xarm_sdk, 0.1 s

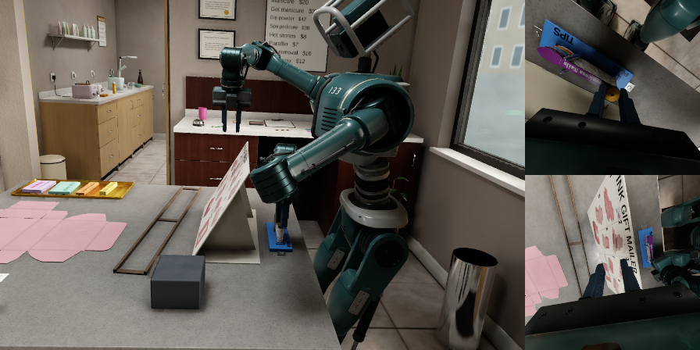R 408 -44 345, 0 -19 -98, -100 0 0, 28. L 245 61 83, 0 1 -100, -32 95 1, 23. Base. Camera 375 1177 547, -6 -96 -28, -100 4 5
right.set_servo_cartesian([408.1, -43.5, 344.9, 179.9, -11.2, -90.0])
right.set_gripper_position(220)
left.set_servo_cartesian([244.6, 61.2, 83.5, 179.7, 0.0, -161.5])
left.set_gripper_position(180)
base.move(0.0, 0.0, 0.0)

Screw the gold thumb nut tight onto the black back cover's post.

right.set_servo_cartesian([408.3, -43.5, 344.8, 180.0, -11.1, -90.0])
left.set_servo_cartesian([244.5, 60.2, 83.5, 179.7, 0.0, -173.5])
left.set_gripper_position(1)
base.move(-0.1, 0.0, 0.0)
